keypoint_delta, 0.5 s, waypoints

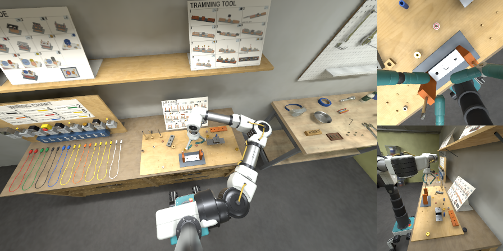R 29 868 386, 0 100 -1, 45 -1 -89, 33, tips 0 -23 168, 20 12 167, -20 11 167. Base. Camera 1089, 0 84 54, 100 0 0

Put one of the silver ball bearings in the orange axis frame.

R542669577498499505502500497t500500500i500499500m500500500
